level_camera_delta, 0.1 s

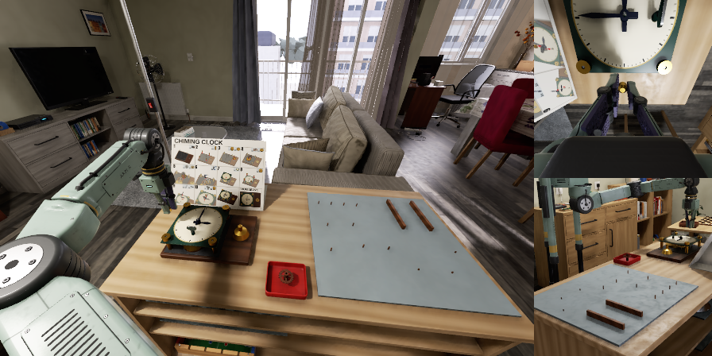R -341 464 511, -1 100 1, -10 1 -99, 13. Base. Camera 603, 0 56 83, 100 0 0

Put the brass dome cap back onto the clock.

R558492493500500499496 B500500500
